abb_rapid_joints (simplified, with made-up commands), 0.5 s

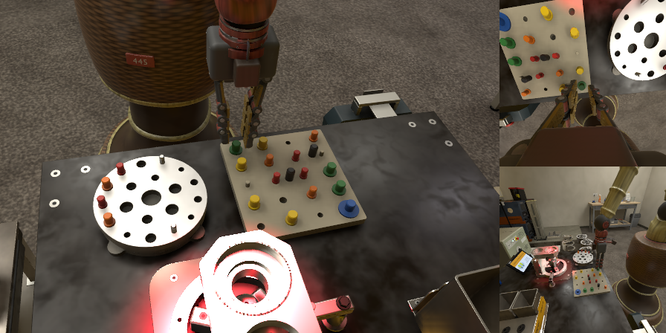R joints -29 11 42 102 1 25 12, 438 233 64, 0 1 -100, 29 -96 0, 24. Torso joints 143. Base. Camera 920 265 547, -65 0 -76, -10 99 8
MoveAbsJ [-29.5,10.9,41.5,101.6,0.6,25.4,12.4], v10, fine, tool0;
g_MoveTo 23.7;
Set_torso [143.3];
Set_base [0.0,0.0,0.0];

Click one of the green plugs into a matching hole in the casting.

MoveAbsJ [-29.7,12.4,42.3,100.9,0.6,23.8,12.5], v30, fine, tool0;
